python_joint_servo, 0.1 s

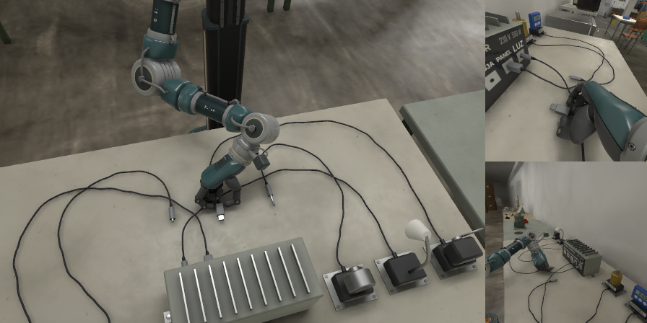R joints 21 23 -35 96 -14 -108 135, 535 -234 6, 45 -8 -89, -20 -98 -1, 14, tips 17 26 106, 18 68 108, 6 43 74, -10 40 66, -21 40 59. Torso joints 778. Base. Camera 896 -362 807, -49 24 -84, 35 93 6
arm.servo_j([0.365, 0.399, -0.617, 1.676, -0.250, -1.885, 2.359])
arm.gripper.move(0.014)
arm.move_thumb(0.017, 0.026, 0.106)
arm.move_index(0.018, 0.068, 0.108)
arm.move_middle(0.006, 0.043, 0.074)
arm.move_ring(-0.010, 0.040, 0.066)
arm.move_little(-0.021, 0.040, 0.059)
torso.move(0.778)
base.move(0.000, 0.000, 0.000)

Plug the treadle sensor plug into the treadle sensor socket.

arm.servo_j([0.363, 0.394, -0.618, 1.656, -0.253, -1.864, 2.365])
arm.move_thumb(0.017, 0.027, 0.106)
arm.move_ring(-0.010, 0.040, 0.065)
arm.move_little(-0.021, 0.039, 0.059)
